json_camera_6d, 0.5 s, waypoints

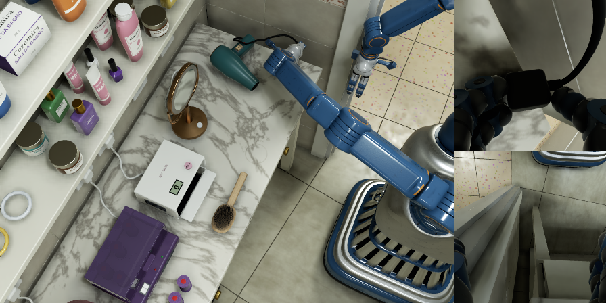R 444 -255 1810, 3 43 90, -43 82 -37, 115, tips 0 -72 116, 15 70 117, -15 70 117. L 216 -311 1828, 29 -23 93, 60 -71 -36, 37, tips 0 31 116, 15 -29 118, -15 -29 118. Camera 1577, -3 -43 -90
{"right": {"position": [0.444, -0.255, 1.810], "rotation": [0.901, 0.377, -0.213, -0.432, 0.822, -0.372], "gripper": 0.115, "thumb": [0.000, -0.072, 0.116], "index": [0.015, 0.070, 0.117], "middle": [-0.015, 0.070, 0.117]}, "left": {"position": [0.216, -0.311, 1.828], "rotation": [-0.746, -0.662, 0.075, 0.598, -0.715, -0.363], "gripper": 0.037, "thumb": [0.000, 0.031, 0.116], "index": [0.015, -0.029, 0.118], "middle": [-0.015, -0.029, 0.118]}}

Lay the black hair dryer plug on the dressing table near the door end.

{"right": {"position": [0.444, -0.255, 1.810], "rotation": [0.902, 0.377, -0.212, -0.431, 0.822, -0.372], "gripper": 0.115, "thumb": [0.000, -0.072, 0.116], "index": [0.015, 0.070, 0.117], "middle": [-0.015, 0.070, 0.117]}, "left": {"position": [0.204, -0.332, 1.832], "rotation": [-0.583, -0.806, -0.100, 0.800, -0.549, -0.242], "gripper": 0.022, "thumb": [0.000, 0.013, 0.108], "index": [0.017, -0.016, 0.113], "middle": [-0.014, -0.016, 0.113]}}
